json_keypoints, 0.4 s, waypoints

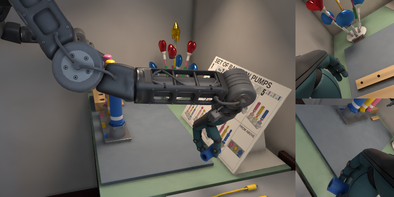R 510 -361 863, 18 -12 -98, -32 93 -18, 22, tips 16 27 124, 25 63 125, 8 66 125, -10 43 56. L 298 354 895, -1 -1 -100, -98 -18 1, 61, tips 15 -9 125, 23 -84 126, 6 -85 126, -10 -40 66. Base. Camera 176 -911 1285, 25 89 -38, 96 -27 -1
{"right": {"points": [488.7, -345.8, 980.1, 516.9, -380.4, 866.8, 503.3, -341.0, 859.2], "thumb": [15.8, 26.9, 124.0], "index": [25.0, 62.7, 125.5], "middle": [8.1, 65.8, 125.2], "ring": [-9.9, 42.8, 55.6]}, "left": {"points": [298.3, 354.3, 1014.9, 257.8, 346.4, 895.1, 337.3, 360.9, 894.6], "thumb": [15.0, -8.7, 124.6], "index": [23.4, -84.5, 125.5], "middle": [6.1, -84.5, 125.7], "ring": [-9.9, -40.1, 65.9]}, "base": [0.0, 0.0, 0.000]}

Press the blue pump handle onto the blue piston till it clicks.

{"right": {"points": [426.5, -302.0, 1043.4, 475.8, -322.5, 935.1, 470.0, -294.6, 930.9], "thumb": [20.8, 63.0, 108.0], "index": [20.8, 42.4, 117.5], "middle": [5.0, 48.0, 116.7], "ring": [-9.8, 42.8, 55.5]}, "left": {"points": [297.7, 354.6, 1014.9, 257.3, 346.7, 895.2, 336.7, 361.2, 894.6], "thumb": [15.3, -8.3, 124.5], "index": [24.4, -84.8, 125.5], "middle": [6.0, -85.3, 125.7], "ring": [-9.9, -40.2, 65.7]}, "base": [-1.0, 0.0, 0.000]}
